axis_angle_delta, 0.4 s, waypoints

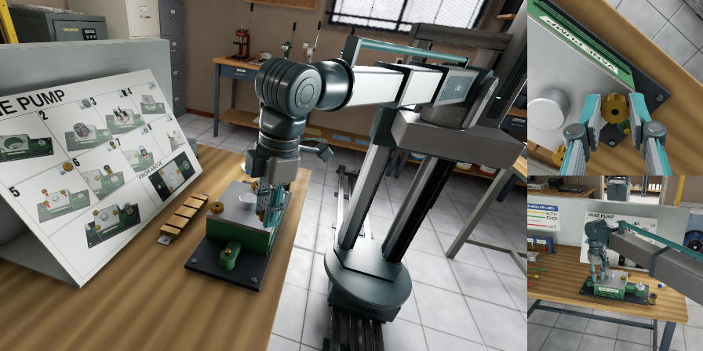R 703 -451 105, -1 -1 -100, 76 65 -1, 25. Base. Camera 1087 -390 411, -85 -17 -51, -26 96 12

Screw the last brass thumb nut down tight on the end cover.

position: 0.0 0.0 -0.8; rotation: 0.37 -0.92 -0.15 0.5; gripper: 0.0
base: 0.1 0.0 0.0
